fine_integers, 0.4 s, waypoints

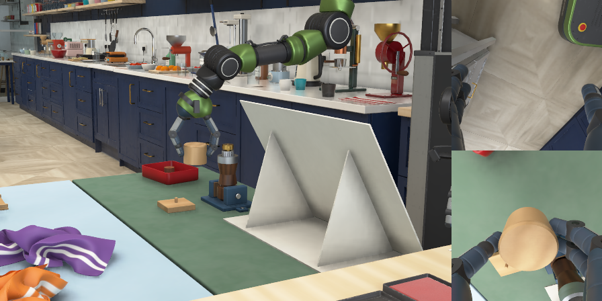R 564 -440 913, 0 0 -100, -75 66 0, 51, tips 0 -34 145, 12 33 146, -12 35 146. L 477 221 849, 0 0 -100, -100 0 0, 126, tips 0 75 145, 12 -74 147, -12 -74 147. Base. Camera 1747 592 1204, -77 -61 -18, -62 79 0
56425,-44000,91349,-12909,28614,-28,5067,0,-3366,14487,1152,3341,14650,-1151,3482,14640,47663,22065,84946,22208,-22207,-34,12610,0,7518,14543,1151,-7410,14652,-1152,-7410,14652,0,0,0

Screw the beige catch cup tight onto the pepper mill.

57651,-37490,99398,-15845,27114,72,3593,0,-1703,14101,1152,1954,14356,-1151,2098,14352,47677,22097,84941,22213,-22214,-9,12610,0,7518,14543,1151,-7410,14652,-1152,-7410,14652,-4,-9,0
